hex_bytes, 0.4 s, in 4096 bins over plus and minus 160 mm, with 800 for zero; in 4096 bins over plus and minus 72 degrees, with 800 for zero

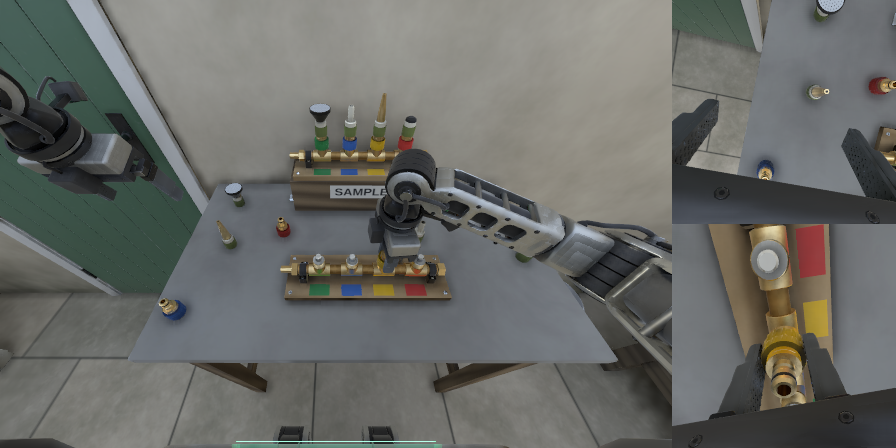R 104 411 263, 0 100 0, 8 0 -100, 34. L -340 272 308, 0 94 34, 100 0 -1, 110. Base. Head 0 49. Camera 495, 0 75 66, 100 0 0

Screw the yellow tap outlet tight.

800800800800800805959800800800800800800000800800800800800
